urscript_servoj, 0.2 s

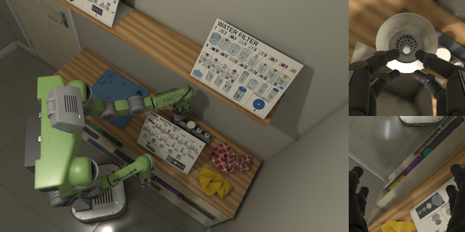R joints -12 -54 93 79 105 164 27, 363 -141 202, 0 0 -100, 0 100 0, 126, tips 18 -74 147, 18 74 147, -18 74 147, -18 -74 147. L joints 5 43 29 34 130 135 -72, 669 253 203, 0 0 -100, 96 -29 0, 22, tips 18 19 146, 18 -19 146, -18 -19 147, -18 18 146. Torso joints 780. Base. Camera 274 -549 1775, 19 43 -88, 97 -20 12
servoj([-0.2009, -0.9372, 1.6248, 1.3809, 1.8399, 2.8654, 0.4712]) # right
rq_move(0) # right
set_thumb([0.018, -0.074, 0.147]) # right
set_index([0.018, 0.074, 0.147]) # right
set_middle([-0.018, 0.074, 0.147]) # right
set_ring([-0.018, -0.074, 0.147]) # right
servoj([0.0926, 0.7534, 0.5049, 0.5932, 2.2674, 2.3477, -1.2574]) # left
rq_move(210) # left
set_thumb([0.018, 0.019, 0.146]) # left
set_index([0.018, -0.019, 0.146]) # left
set_middle([-0.018, -0.019, 0.147]) # left
set_ring([-0.018, 0.018, 0.146]) # left
set_torso([0.780])
set_base([0.000, 0.000, 0.0000])

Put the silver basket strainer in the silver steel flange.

servoj([-0.2010, -0.9387, 1.6249, 1.3826, 1.8398, 2.8654, 0.4712]) # right
servoj([0.0925, 0.7337, 0.5514, 0.5896, 2.2378, 2.3900, -1.2868]) # left
rq_move(175) # left
set_thumb([0.018, 0.030, 0.146]) # left
set_index([0.018, -0.031, 0.147]) # left
set_middle([-0.018, -0.030, 0.147]) # left
set_ring([-0.018, 0.030, 0.146]) # left
set_base([0.000, 0.000, 0.0002])
